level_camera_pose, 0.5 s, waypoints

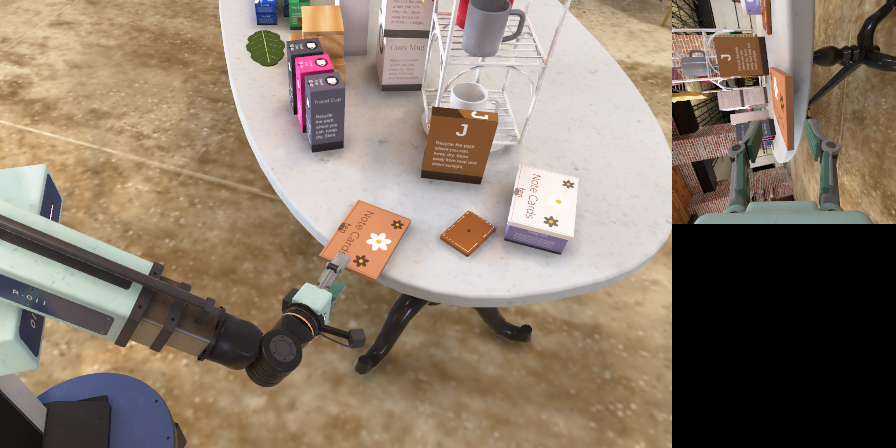R 17 813 605, 45 22 86, -11 98 -19, 55. Base. Camera 834, 1 74 67, 100 -1 0
R504703401545522586489598481055 B500500500

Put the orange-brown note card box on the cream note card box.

R504707401546500589500600500055
